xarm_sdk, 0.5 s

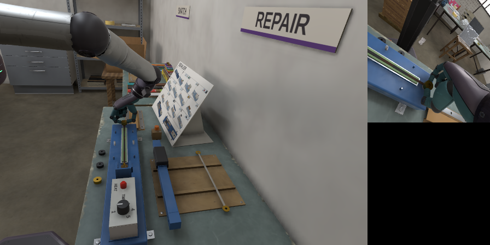R 483 226 67, 0 1 -100, -100 3 0, 9, tips 18 30 106, 18 64 108, 7 43 65, -10 40 58, -21 40 53. Base. Camera 497 -621 511, 25 86 -45, 97 -24 8
arm.set_servo_cartesian([483.5, 225.9, 67.0, -180.0, 0.5, -91.8])
arm.set_gripper_position(79)
arm.move_thumb(18.3, 29.5, 106.1)
arm.move_index(18.0, 63.5, 108.2)
arm.move_middle(6.7, 43.3, 65.3)
arm.move_ring(-9.6, 40.3, 58.1)
arm.move_little(-21.3, 39.9, 52.7)
base.move(0.0, 0.0, 0.0)

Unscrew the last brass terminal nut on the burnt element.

arm.set_servo_cartesian([482.5, 223.5, 67.2, -180.0, 0.0, -31.1])
arm.set_gripper_position(0)
arm.move_thumb(17.3, 36.0, 103.1)
arm.move_index(19.4, 53.0, 103.1)
arm.move_middle(6.7, 44.8, 62.9)
arm.move_ring(-10.1, 41.1, 56.9)
arm.move_little(-21.4, 41.3, 51.0)
base.move(-0.1, 0.1, 0.0)
